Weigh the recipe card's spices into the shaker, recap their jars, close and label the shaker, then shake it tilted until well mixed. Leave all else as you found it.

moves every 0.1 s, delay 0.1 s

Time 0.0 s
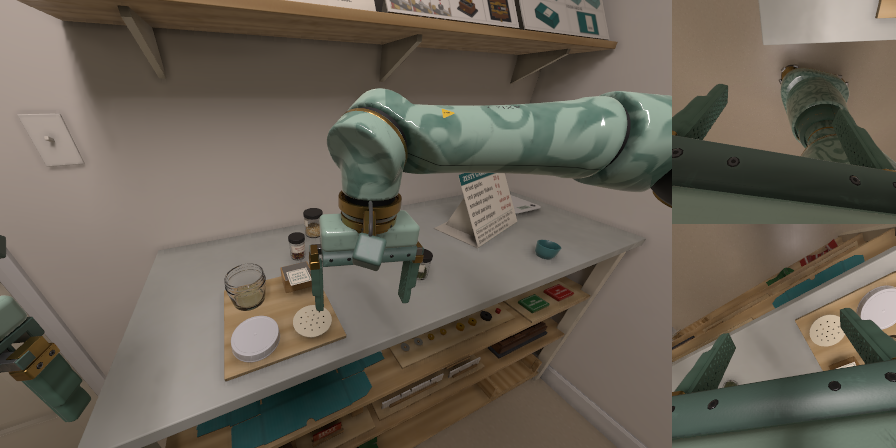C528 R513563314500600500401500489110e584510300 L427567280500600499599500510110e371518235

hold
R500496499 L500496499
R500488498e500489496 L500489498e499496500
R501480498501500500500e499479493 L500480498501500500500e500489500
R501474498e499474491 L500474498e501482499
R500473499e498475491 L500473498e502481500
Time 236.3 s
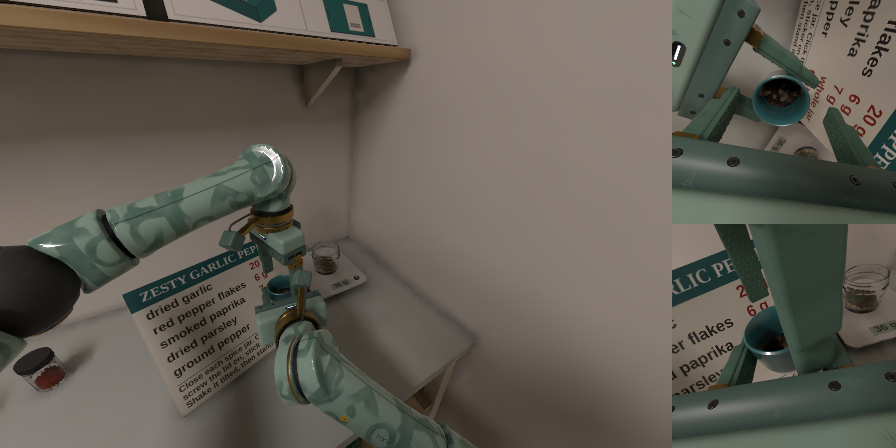C528 R475587348464523590593501537053e554610276 L479580343500600501430500572088e424541297

L498476496
L490468491
R502499504503500499500 L482467486
R506499513508499498500 L476470483
R510499523513499496500e518498508 L476474483
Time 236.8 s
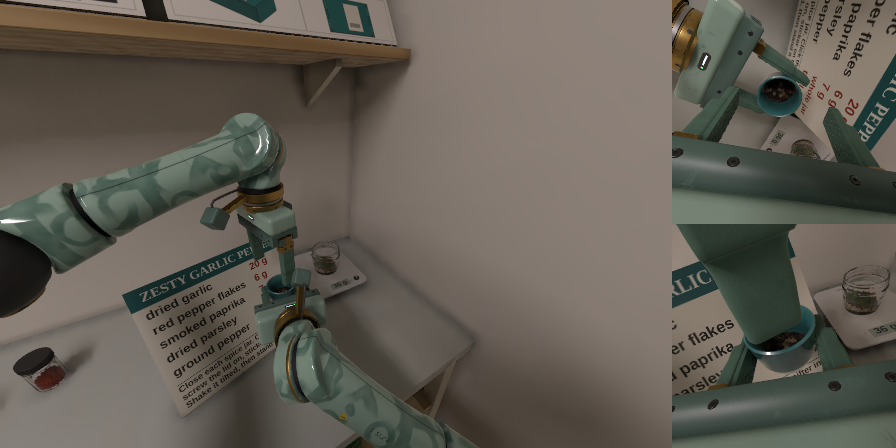C528 R475587349464523591593499537053e554610276 L475569340500600501430499572088e420533295

R513498529517498495500 L479478485499500499500
R515499535517498492500 L486484489
R518501540514498488500 L493492494
R520502544511499485500
R521502544508499483500
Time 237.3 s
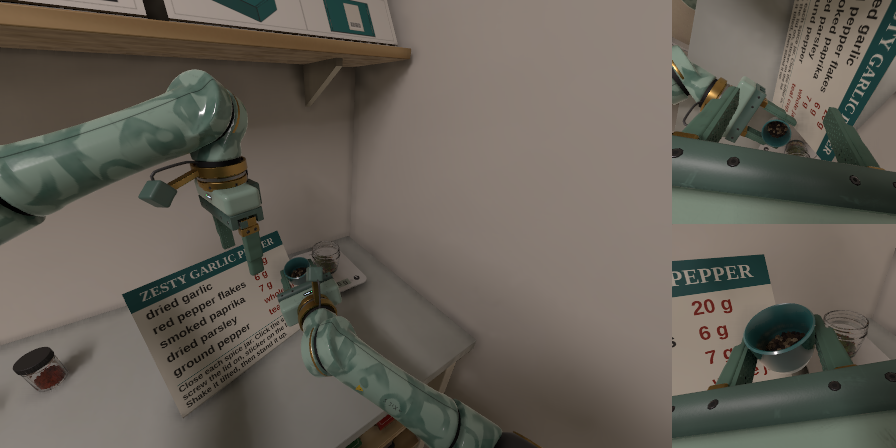C528 R484587368463502593589474536052e566604284 L466559333501600500430500572088e411526290

R520500543507499482500
R519498541506499481500
R518497540506499481500
R516497538506499481500
R515497536506499482500
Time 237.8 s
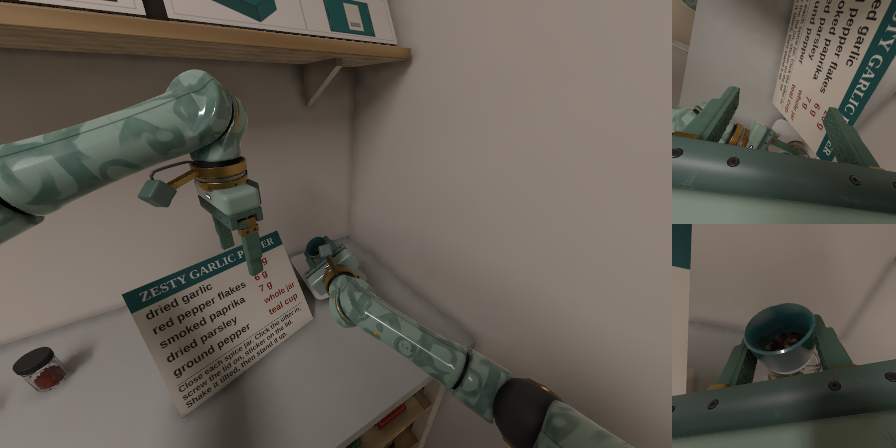C528 R494586391463503593575442532052e571592296 L466559333501600500430500572088e411526290

R514497533506499482500
R513497531507499481500
R511497528507499481500
R508498525506499481500
R507499522506499481500
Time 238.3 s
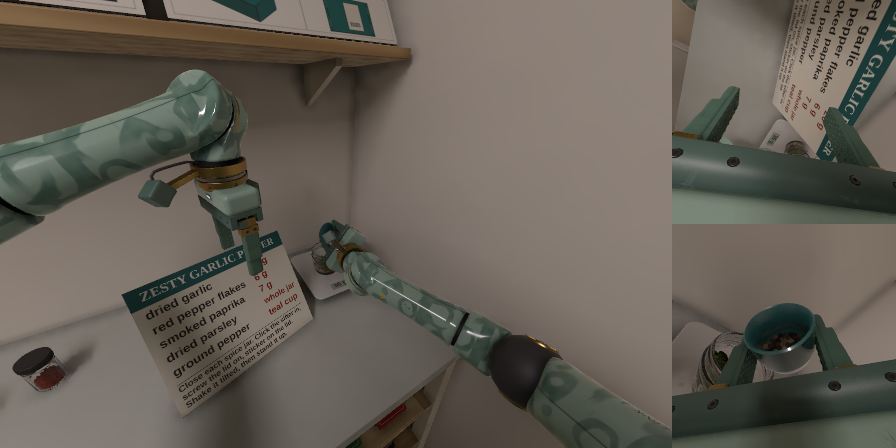C528 R500585408463505593550417524052e569580303 L466559333501600500430500572088e411526290

R505500517506499482500
R502500513507499482500
R501501508506499483500
R500501505505499485500
R500500502504499490500
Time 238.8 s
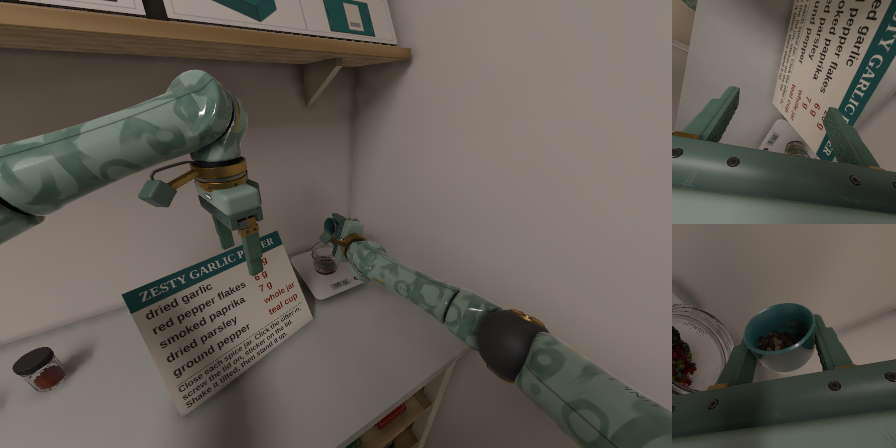C528 R502585415463506593523404516052e565575306 L466559333501600500430500572088e411526290

R499500500
hold
hold
hold
hold
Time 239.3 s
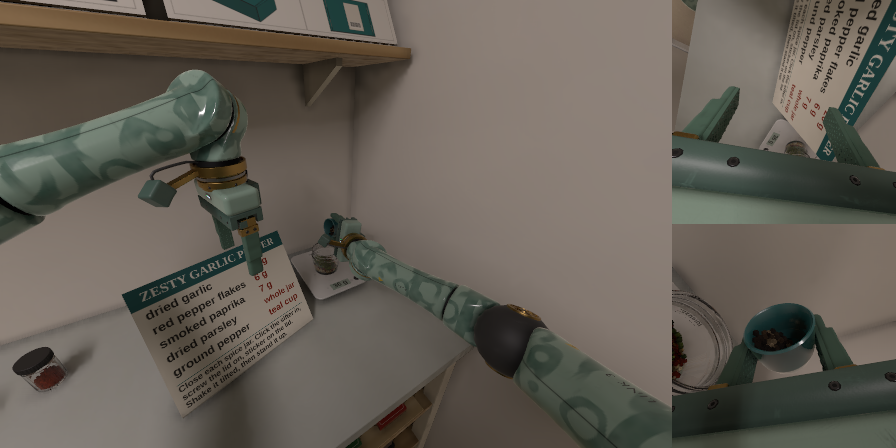C528 R502586416462507592514402513052e565574306 L466559333501600500430500572088e411526290

hold
hold
hold
hold
R502500496503500492500
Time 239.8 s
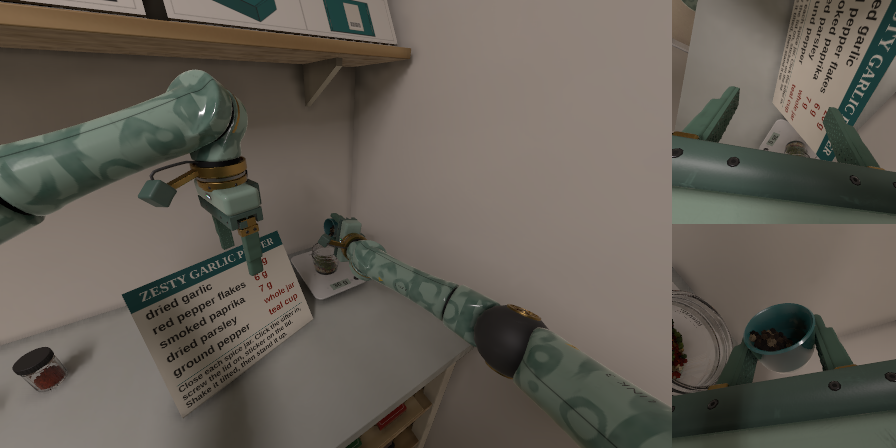C528 R502586416463507592514402513052e565574306 L466559333501600500430500572088e411526290

R503502493506499485500
R501501493507499483500
R497500496506499485500
R495499498506499486500
R496500498506498487500
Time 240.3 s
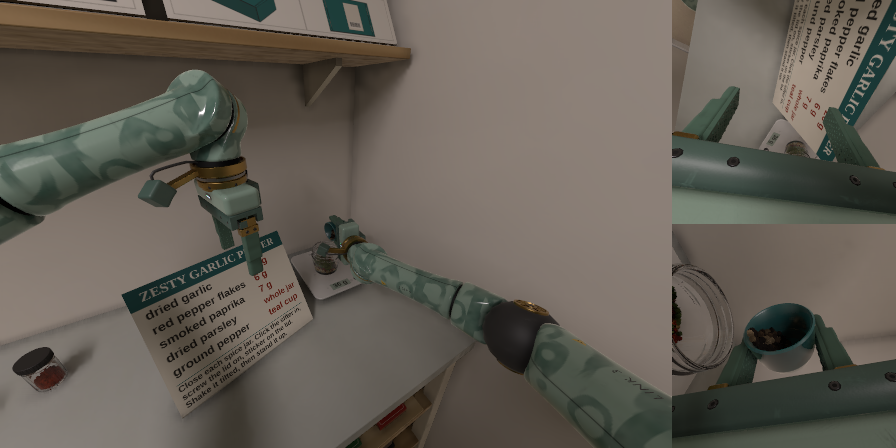C528 R502587414463507593492400504052e568572307 L466559333501600500430500572088e411526290

R497499498505499488500
R497500498505499489500
R496500498504499489500
R497501498504499489500
R497500498504499489500
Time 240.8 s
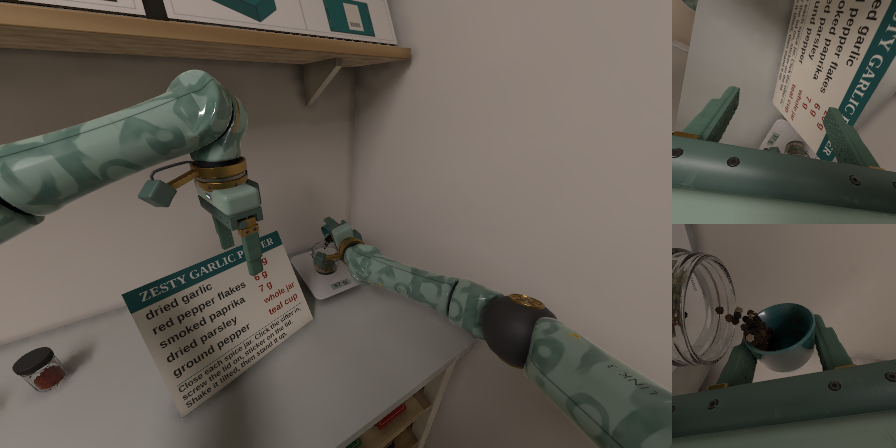C528 R500587413463507593470405495052e567570308 L466559333501600500430500572088e411526290

R497500498505499489500
R497500498505499489500
R497501498505499489500
R497501498504499489500
R497501498504500489500
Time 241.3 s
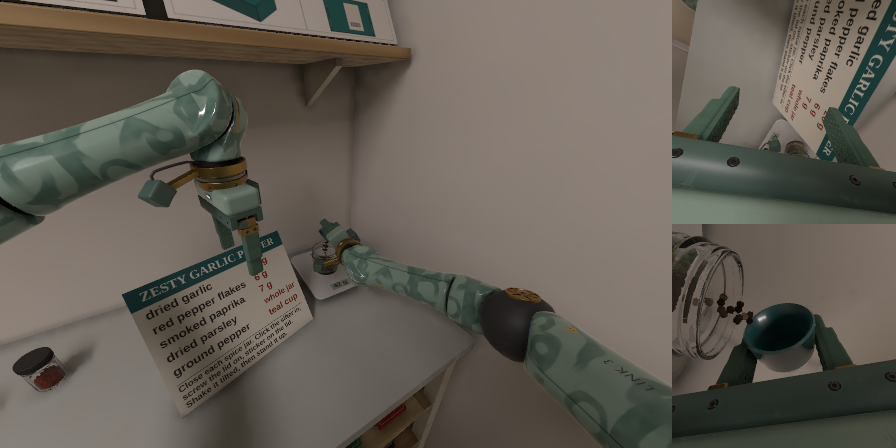C528 R499588412463507592450415486052e566568308 L466559333501600500430500572088e411526290

R496501498505499489500
R496502498505499490500e496494501
R497501498504499491500e497494502
R498501498503500491500
R498502498503499492500
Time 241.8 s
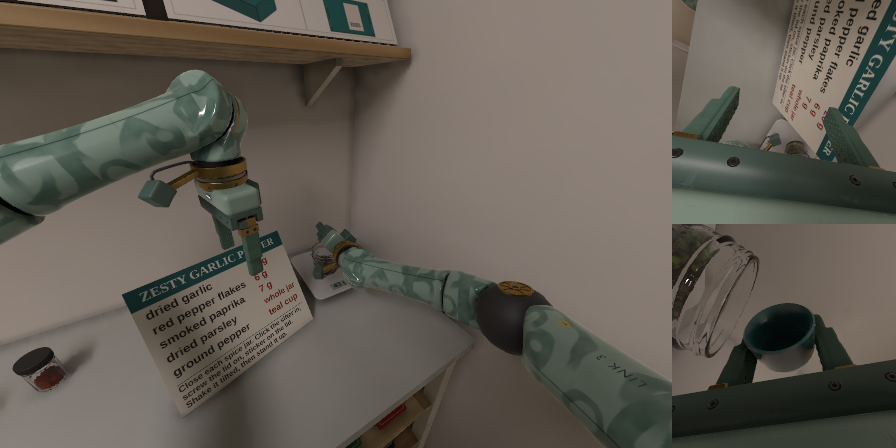C528 R497589412463507593435427479052e564565309 L466559333501600500430500572088e411526290

R498500498503499494500
R499500499502500496500
hold
hold
hold
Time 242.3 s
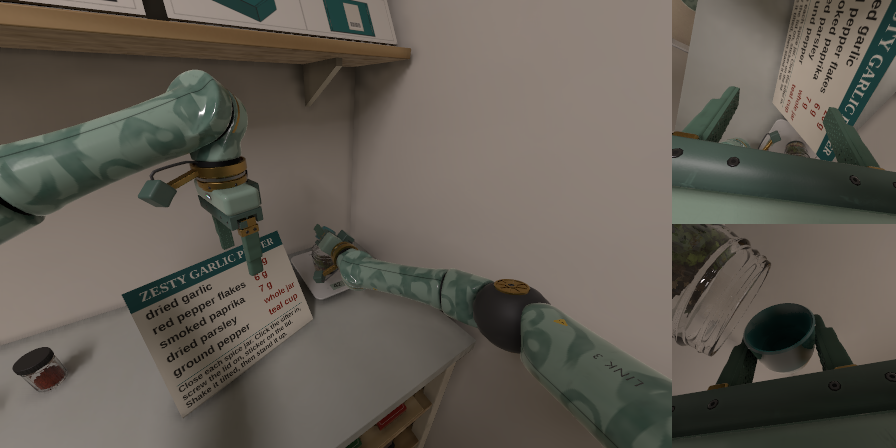C528 R496590411463507593429433477052e563565309 L466559333501600500430500572088e411526290

R502498500498500505500
R503496501496501510500
R504496501494501514500
R505496501493501517500
R506496501493501518500
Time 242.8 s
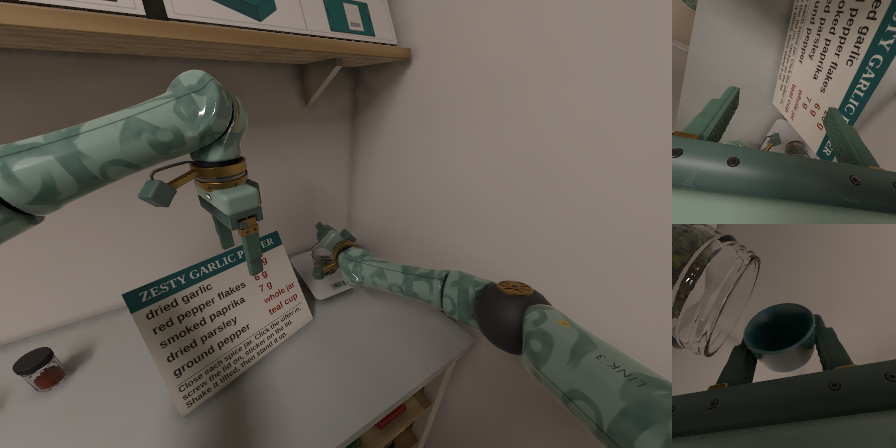C528 R497589412463507593440422482052e565567309 L466559333501600500430500572088e411526290

R506495502493501518500
R505496502493502518500
R506497502492502518500
R506497501492501518500
R506498501493501518500
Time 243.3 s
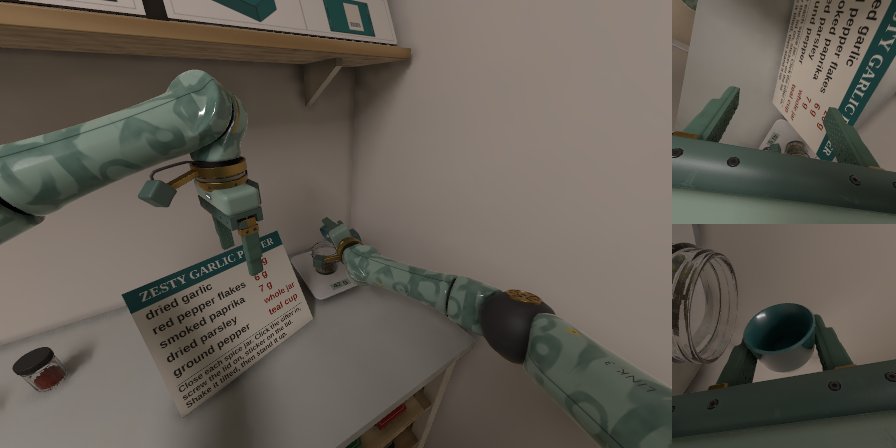C528 R500587413463507593470405495052e567570308 L466559333501600500430500572088e411526290

R505498501493502518500
R504498501493502518500
R504497501493501518500
R505497500493501518500
R505497500493502518500
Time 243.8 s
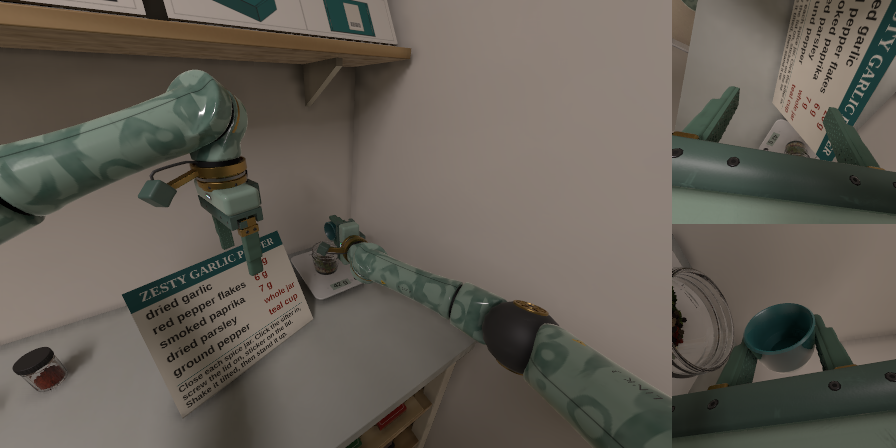C528 R503586414463507593499400507052e568573307 L466559333501600500430500572088e411526290

R503496498493502518500
R500496494493501517500
R499496490494501518500
R497497486494501518500e508510495
R495498482494501518500e508511494
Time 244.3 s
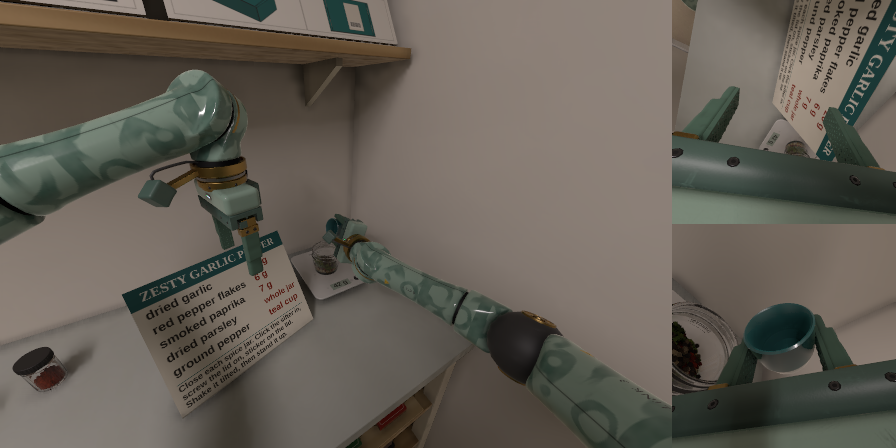C528 R503585411463506593535409520052e571578304 L466559333501600500430500572088e411526290

R492499477494501519500
R491499474494502518500
R490500472494502518500
R488499469494501518500
R486499466494501518500
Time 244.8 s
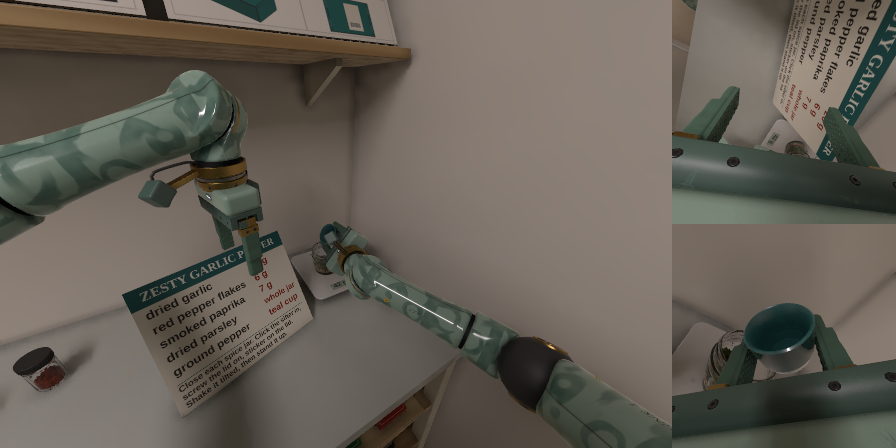C528 R500585400463505593561426528052e573585300 L466559333501600500430500572088e411526290

R485498464494501518500
R483498462494501519500
R481498460494500519500
R480498458494500518500
R479498457494501518500
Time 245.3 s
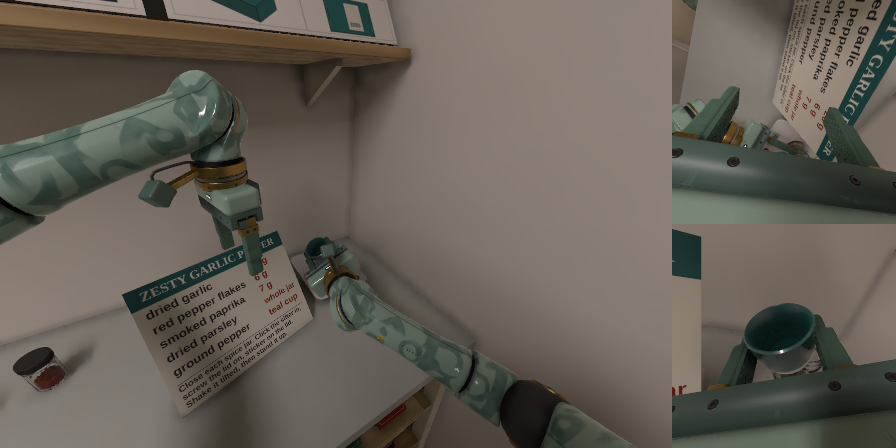C528 R491585381463503593582455535052e571597291 L466559333501600500430500572088e411526290

R477499456492501517500
R478500457490502515500e480517480
R480501460487502512500
R481502463484502509500 L502501500
R484503469484501506500 L508508505
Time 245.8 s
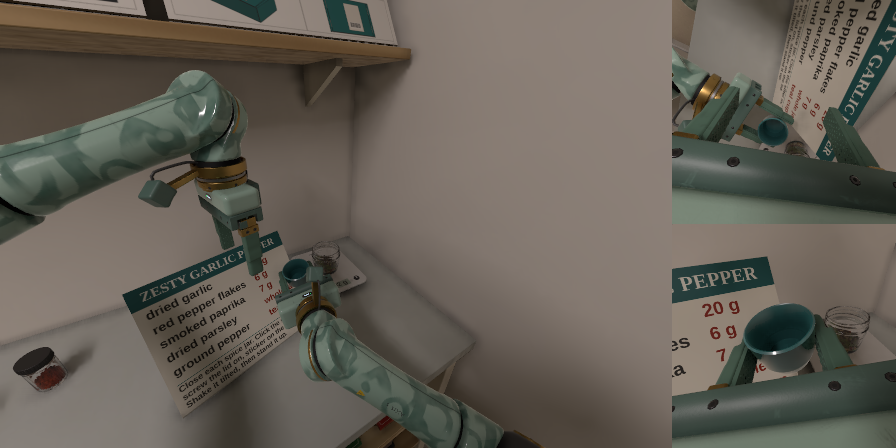C528 R480585359464508593592487537052e562607280 L466559334501600500430500572088e411526290

R487502475486501504500 L516516511
R493502486491500502500 L523524517
R497500494497500500500 L526529519
L523532515
L516532510
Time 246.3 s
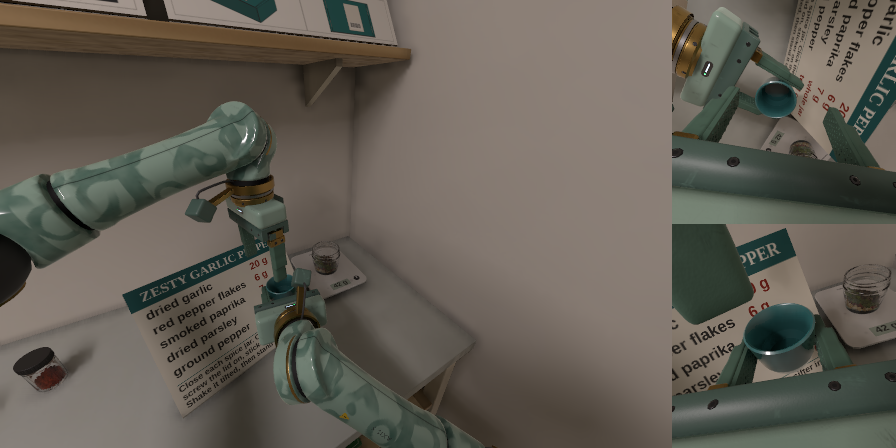C528 R475587348464524590593500537052e555609277 L476570341501600499430501572088e423535296

L508526505501500500500
L503520502
L501510500
L500503499
hold
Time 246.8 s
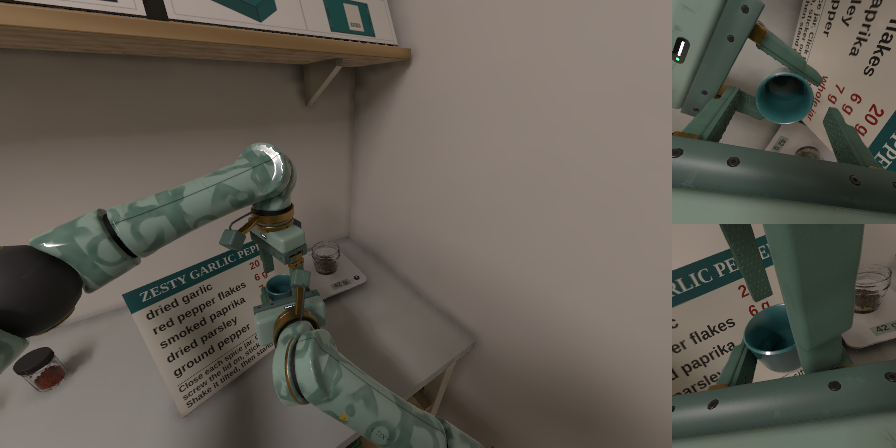C528 R475587348464523590593500537052e555609277 L479580343501600500431501572088e424542297

L499502499500500501462
hold
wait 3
L500500500501500500491
hold
hold
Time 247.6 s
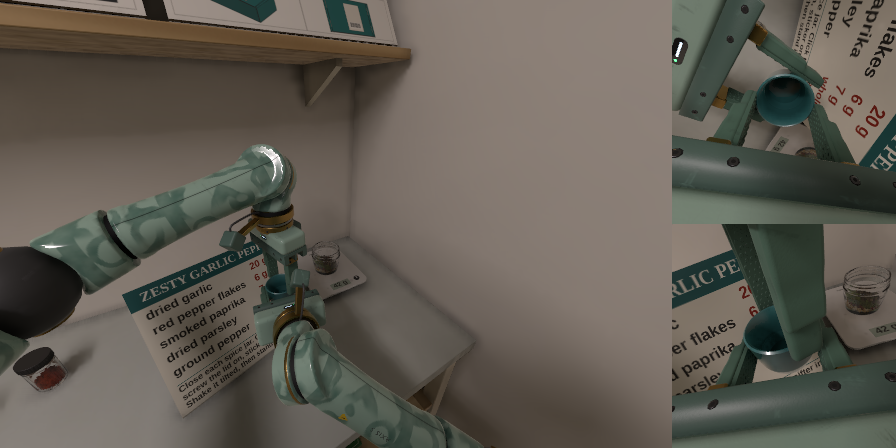C528 R475587348464523590593500537052e555609277 L479581343501600500430501572055e424542297

R500500499499500500536
hold
L500499499
hold
R501499497
R506495486
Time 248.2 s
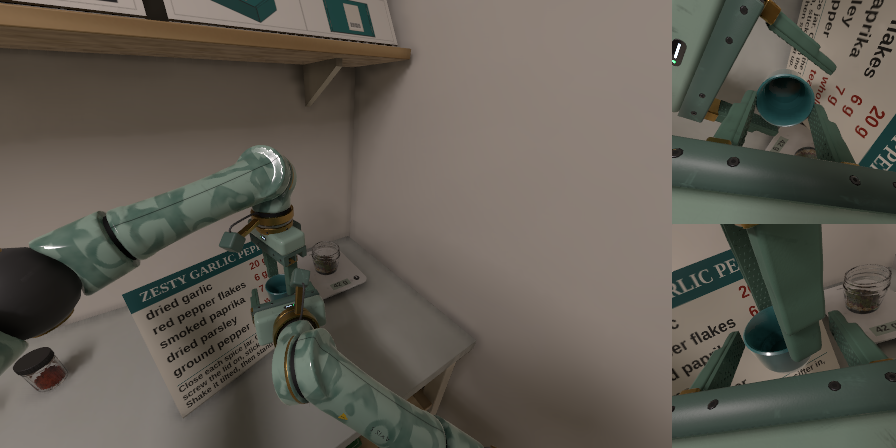C528 R475587348464524590593500537088e555609277 L479581343501600501430500572055e424542297

R513493474500500500522
R521495471501501500500e517509489
R528500479502502500500 L501497499
R535510498502503501500 L501490497
R540520515503503501500 L502485492
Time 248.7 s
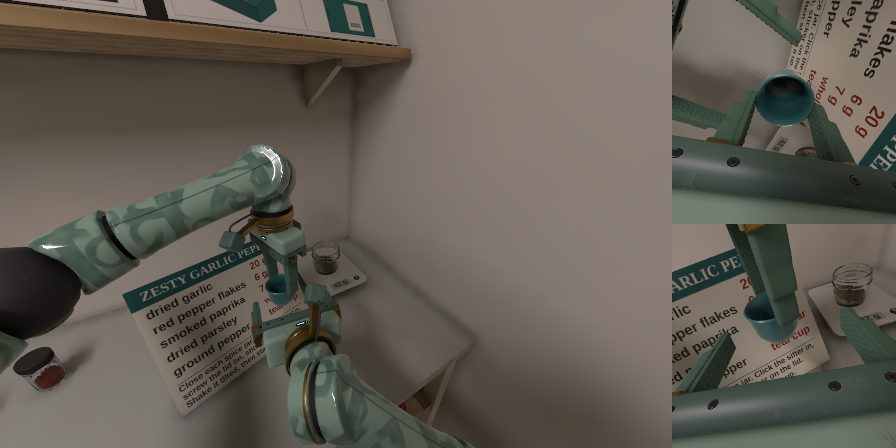C528 R485585337465522591593500536110e565613271 L479580343501600501430500572055e424541297

R542525525504503501500 L504493479
R539524530504503501500 L506509467
R531522537503503501500 L506522460
R521521544502503501500 L507529458
R510517550 L507534457
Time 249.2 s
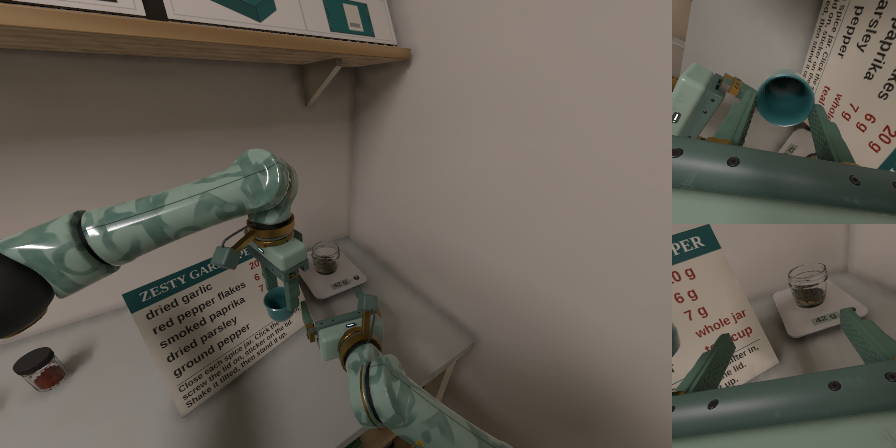C528 R503596351469517594595500531110e580612269 L481582330500600501430499572055e418541295

R501513552 L507536458
R494511553 L507537459
R491510552 L507539461
R491508546 L505541467500500500500
R493506537 L504539475
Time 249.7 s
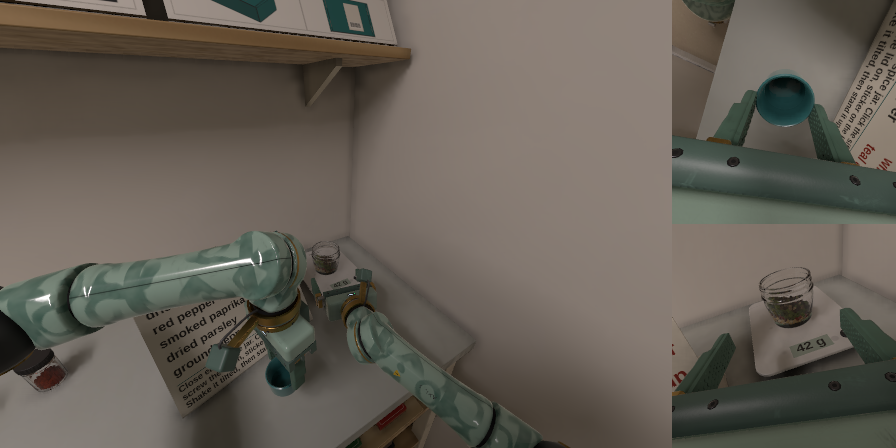C528 R504604379471515594596500529110e574607280 L484601309500600500430500572055e413553293

R495503521 L503531485
R497500507 L501522494500500500533
L500510498
L500503499
hold
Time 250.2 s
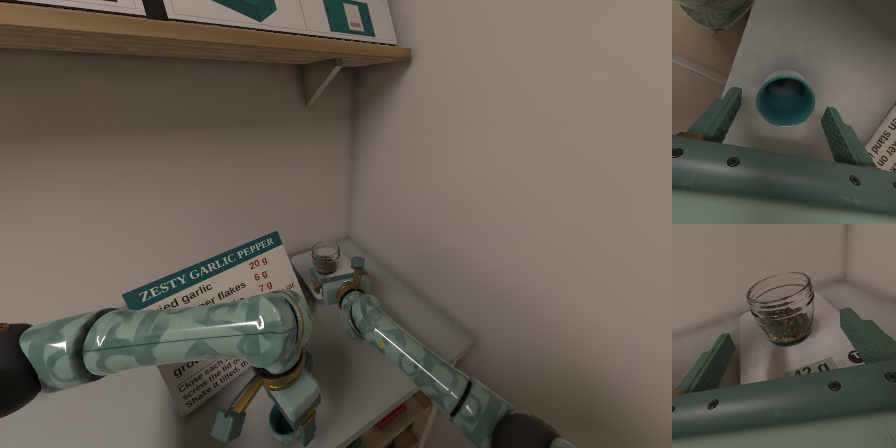C528 R502606389471515594596500529110e568603285 L485615302500600500430500572088e413563291

hold
hold
R496502510 L500487500
R493505521 L500473500
R492506526 L496461501
R492506526 L491455501e491469501
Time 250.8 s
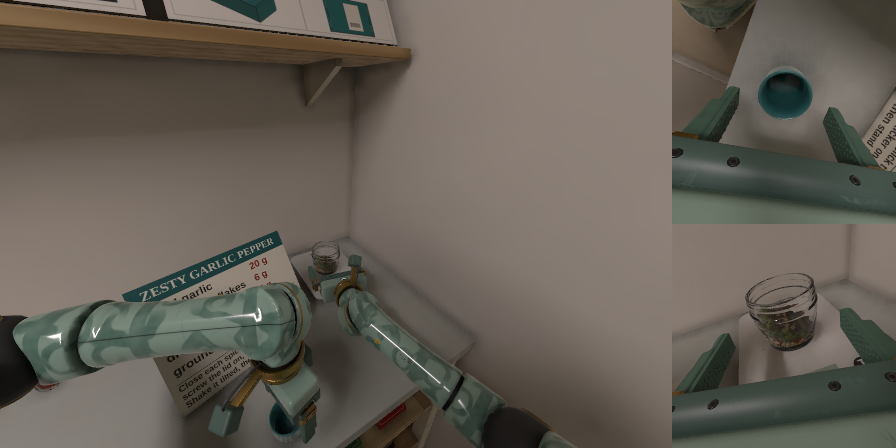C528 R500607394471515594596500529110e564602287 L485610302500600501430500572088e413559292

R492504522 L480456504
R493502518 L469460506
R494502516 L461465507
R495502515500500500460 L459469507
R497501509500500500460 L458470508
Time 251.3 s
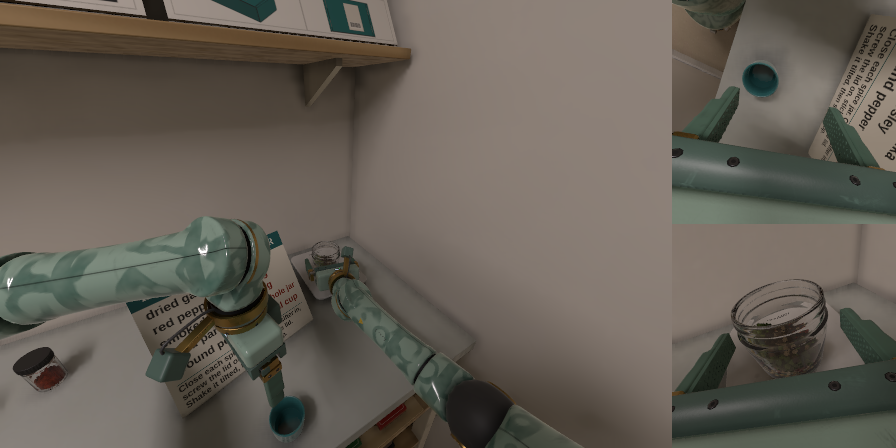C528 R497609405471515594596500529110e552595293 L473589305500600501430500572088e403544288

R499500503500500500460 L458470508
R500499500500500500490 L457469508
R500499500500500500490 L458470508
R500499500500500500490 L458471508
L459471507
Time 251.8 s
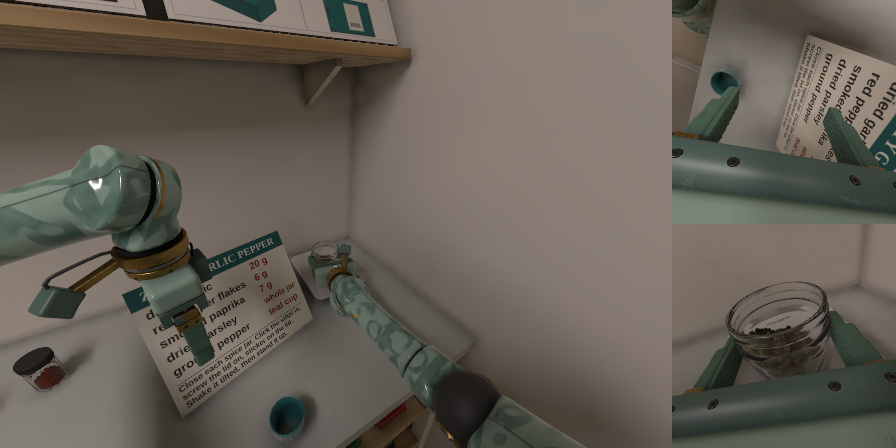C528 R496609408471515594596500530084e549592294 L451573309501600501430500572088e388535276

L464474507
L471480505
L483489503
hold
hold
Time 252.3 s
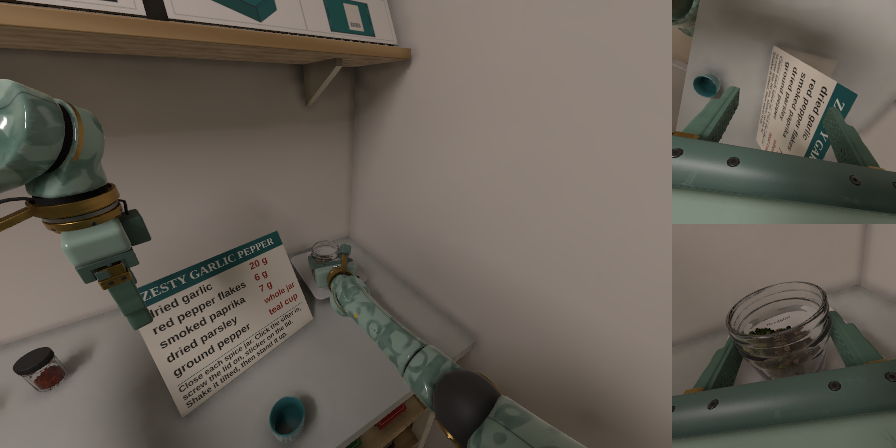C528 R496609408471515594596500530084e549592294 L435562313501600501430500572088e382530268

hold
R501489499 L500499499500478500500
R502477497 L500499499500455499500
R504464490e530498506 L501498499500444499500
R506458481e535499505 L501499499500445500500
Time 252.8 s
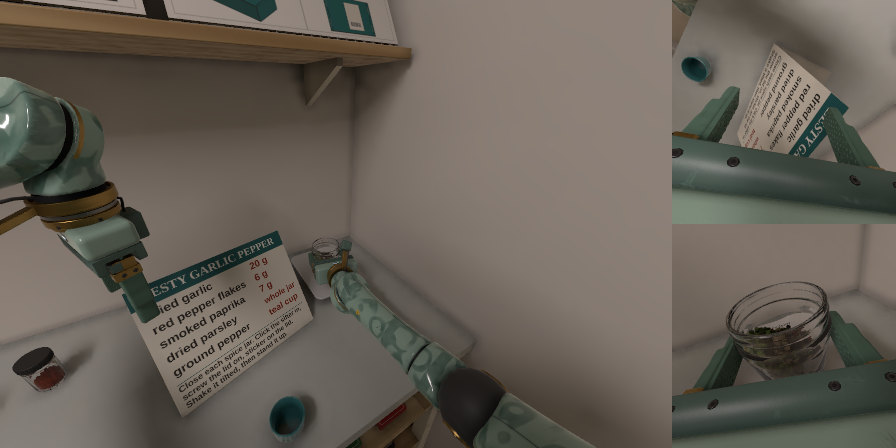C528 R496605408471515594596500529084e552592295 L435562313500600500411500546088e382527267

R507454476e535498504 L501499499500444500500
R508452474e532496504 L500499499500444499500
R508454471501501500500e527495503 L500499499500445499500
R507457467501502500500e522495501 L500499499500445500500
R506466460501504501500e516500497 L501499499500445500500
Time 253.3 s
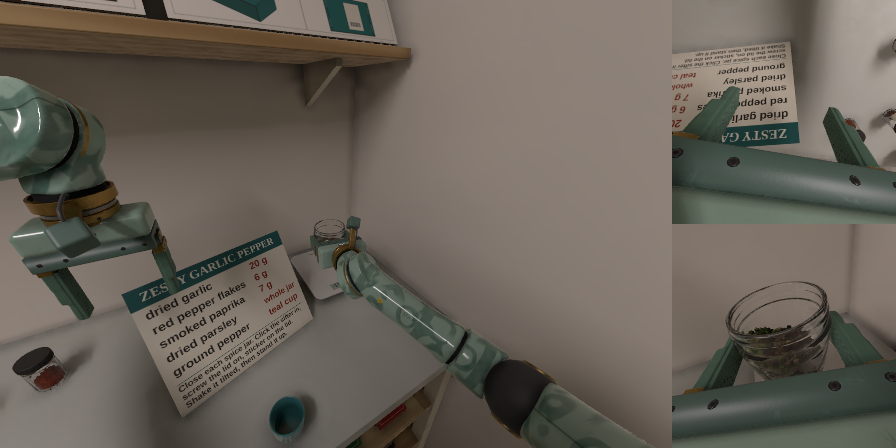C528 R500581393471516595596500529084e572590296 L435562313501600500420500439088e383517263

R504477454501506501500e509506494 L501499499501445500500
R500492449500508500500e502513490 L500499499501444500500
R499502449500509500500e495517487 L500499499500445499500
R498509449501509500500e491520484 L500499499500445499500
R497511450501509501500e487521483 L500499499500445499500
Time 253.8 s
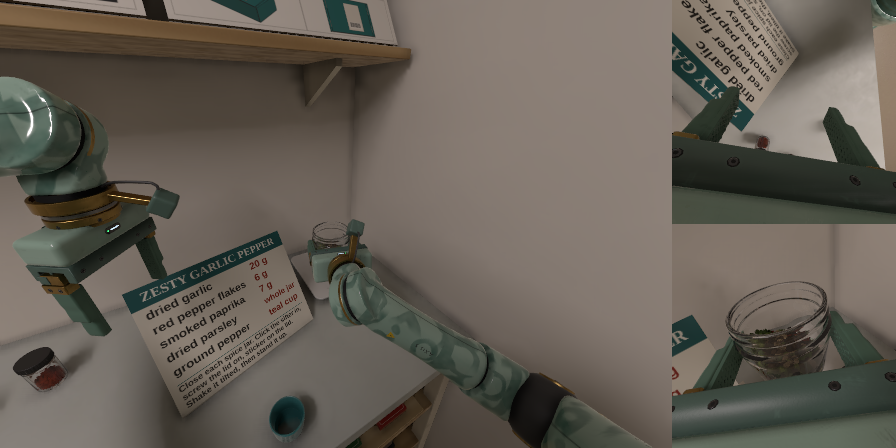C528 R501575370481516597598500519084e573595293 L435562313500600500501500400088e384510260

R497510455501509501500e485519483 L501499499500445499500
R498508463500508500500 L500499499500445500500e505489497
R499504479 L500499500500445500500e502497500
R500501493 L500500500500445499500e500501500
R500499500501501501500 L501500500500445499500e499502500
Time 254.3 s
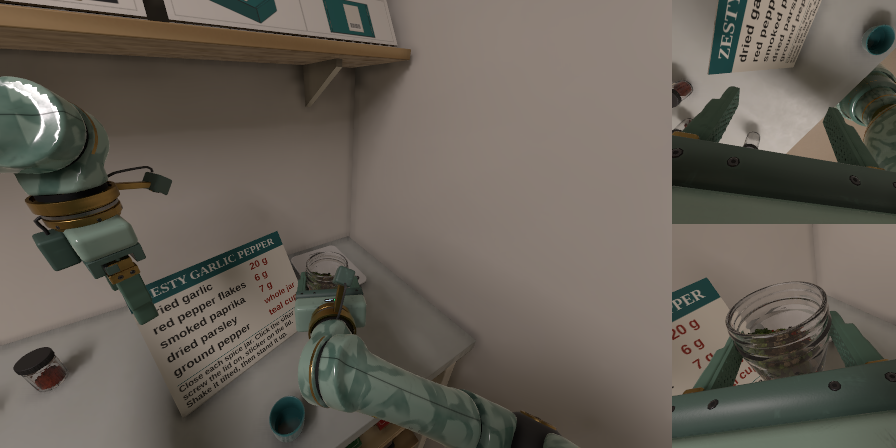C528 R500581350493516598600500507084e568603285 L435562313500600500586500448088e387504259

L500499499500449499500e500500500
L500499499500467500500
hold
hold
hold
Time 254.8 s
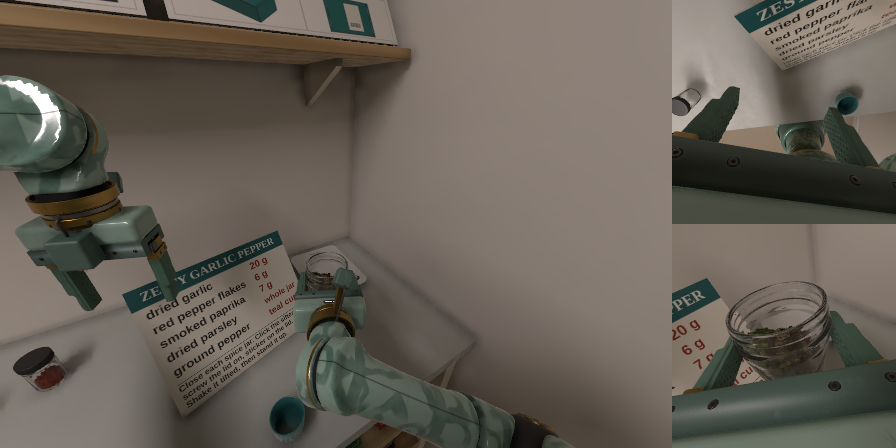C528 R499581350494516599600500506084e567604285 L435562313500600500599500516088e387504258

L500500499
B499502500
B497505502
B494509504
B491512506
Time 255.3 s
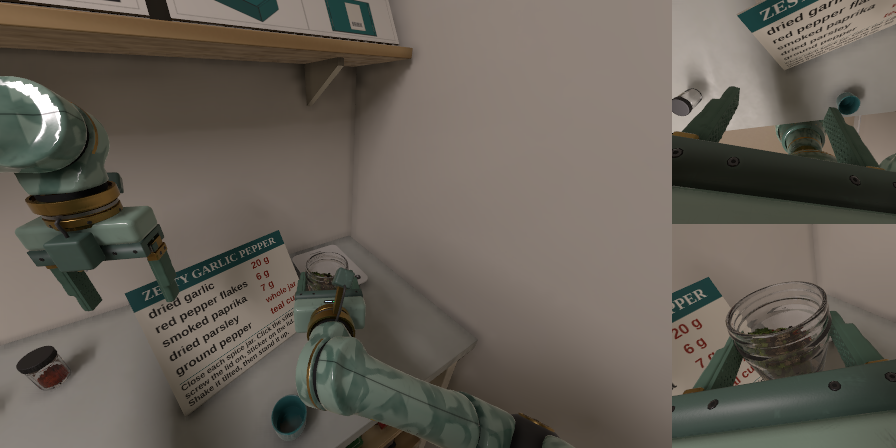C528 R499581350494516599600501506084e567604284 L435562313500600500599500515088e387504258

B489516508
B487519510
B484523511
B482526512
B480529514
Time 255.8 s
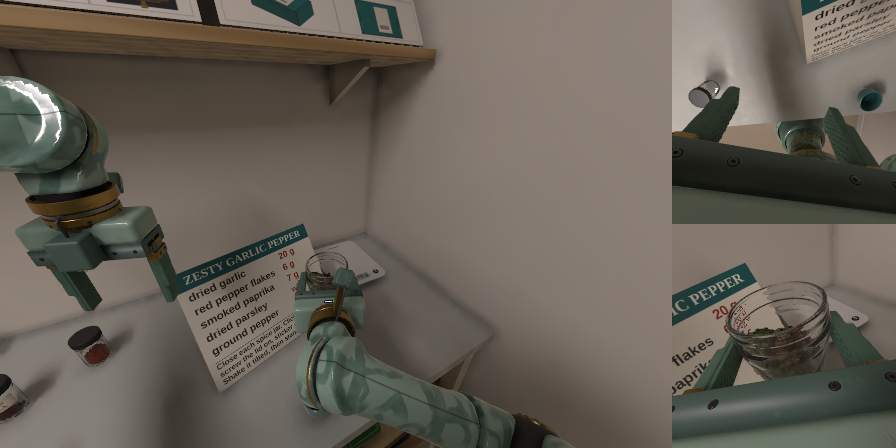C528 R499581350494516599600501506084e569604285 L435562313500600500599500515088e389504259

B478531515
B477534516
B475537518
B473539519
B472541519
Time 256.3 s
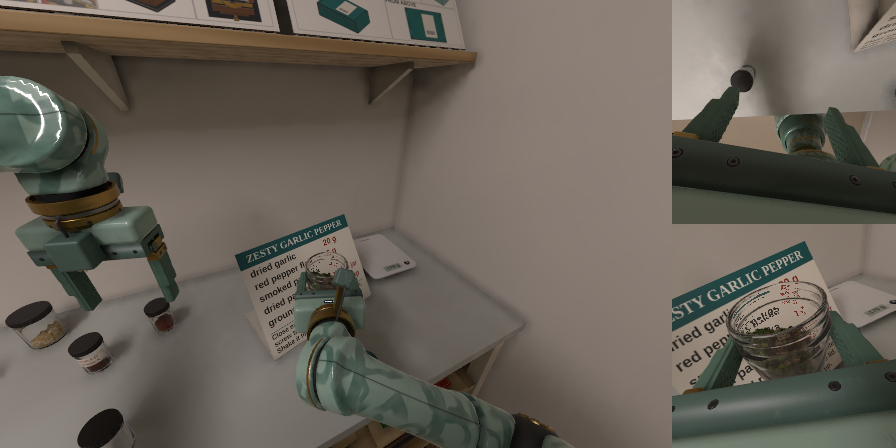C529 R499581350494516599600501506084e570604286 L435562313500600500599500515088e389504260

B471541520
B471541520
B470543521
B470544521
B469544521
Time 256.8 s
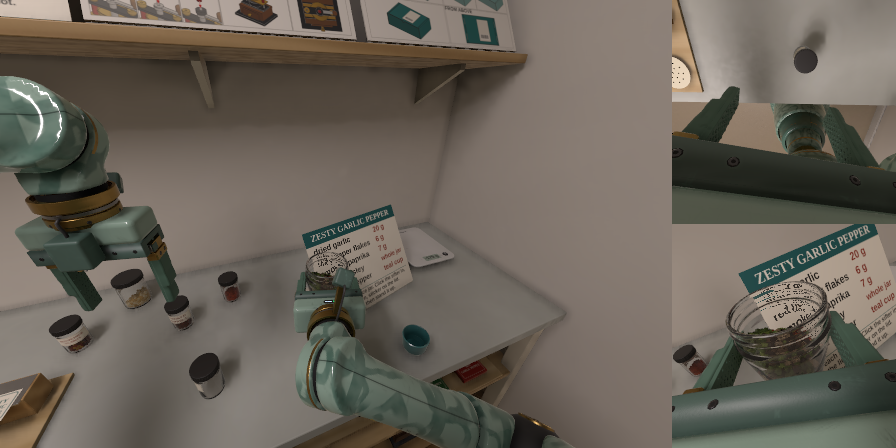C528 R499581350494516599600500506084e567604285 L435562313500600500599500515088e387504258

B470543521
B469544521
B470543521
B471541520
B473539519
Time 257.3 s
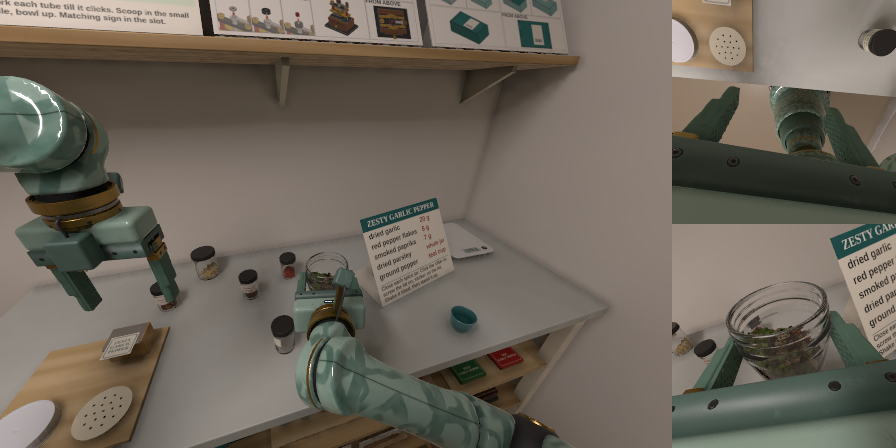C528 R500580350494515599600500506084e568604285 L435562313500600500599500515088e388504258

B474538518
B475536517
B477533516
B479531515
B480529514
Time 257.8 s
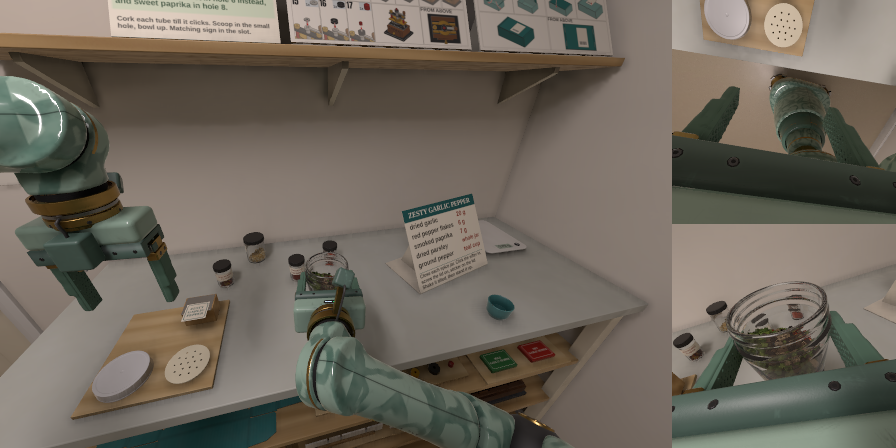C528 R499580350494515599600500506084e567604285 L435562313500600500599500515088e387504258

B482526512
B485522511
B487519509
B490515507
B492512506
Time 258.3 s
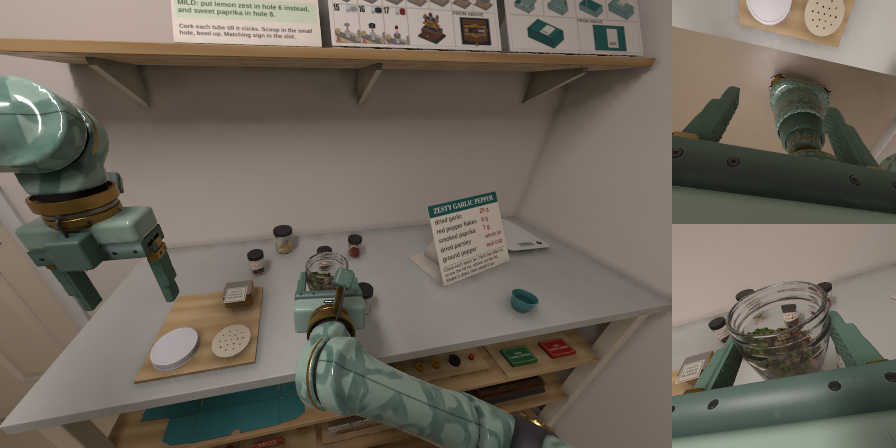C528 R499581350494515599600500506084e568604285 L435562313500600500599500515088e388504259

B494508504
B497505502
hold
hold
hold
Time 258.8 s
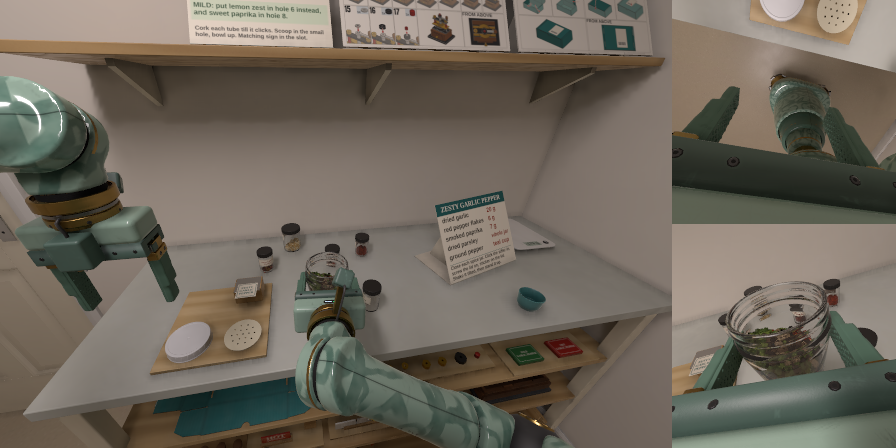C528 R499581350494515599600500506084e567604285 L435562313500600500599500515088e387504258

hold
hold
hold
L504510507500496500522
L509521515500491500500
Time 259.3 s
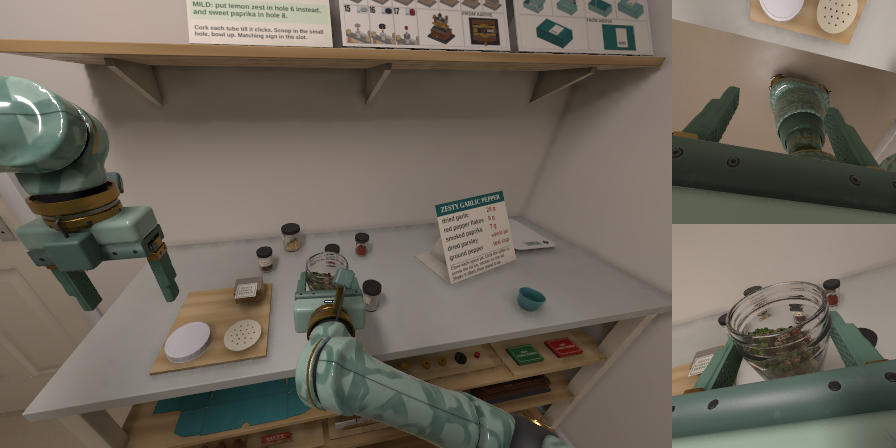C528 R499580350494515599600500506084e567604285 L436563314500600500598500517104e388504260

L512530522500488500500
L514535525500486500500e514514529
L514538527501484500500e513522531
L515539527501484500500
L515539527501484500500
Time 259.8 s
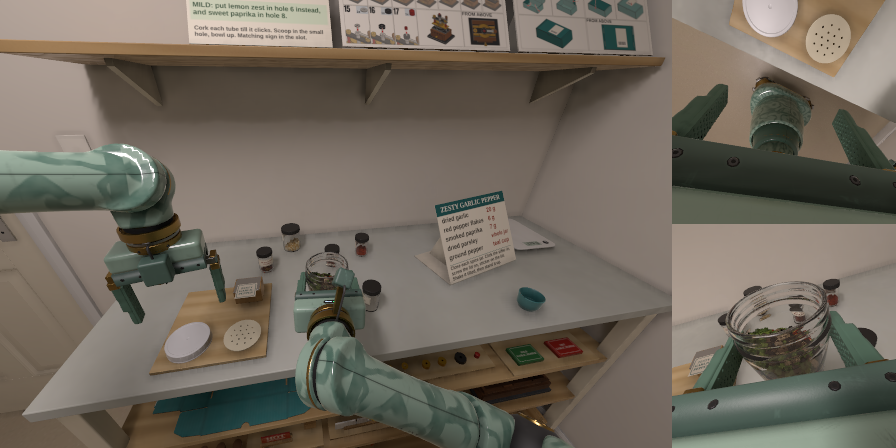C528 R499581350494516599600500506084e567604285 L442579326500600499592501539110e394510271

L515539528501484500500
L515538528501485500500
L514537527501485499500
L512533523501487499500e516528519
L510527518501489500500e513526515
